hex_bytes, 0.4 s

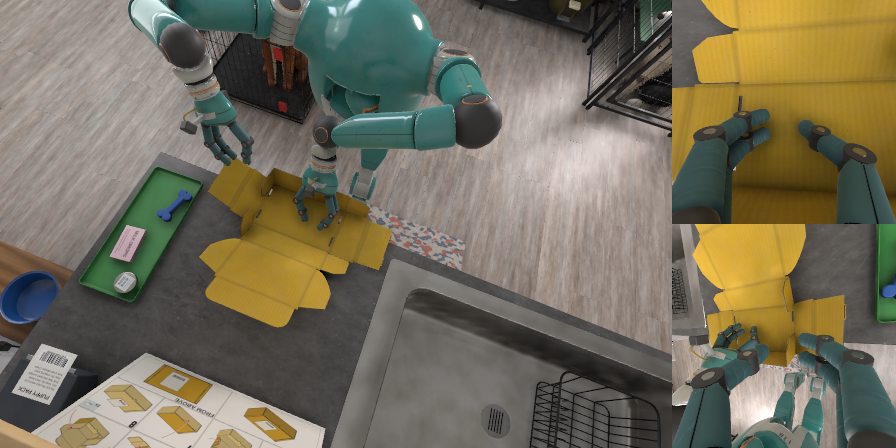R -170 654 436, 27 89 -36, -86 40 33, 32, tips 0 -25 145, 12 24 147, -12 24 147. L 6 807 356, -11 83 -54, -91 13 38, 31, tips 0 24 145, 12 -24 147, -12 -23 146. Base. Camera 829, 7 92 39, 100 -8 0

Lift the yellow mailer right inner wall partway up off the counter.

7FD7F88147D97FF7F7BF98008008008008008008008008008977916A6800800800AD28008008008008008008007ED7F8800800800
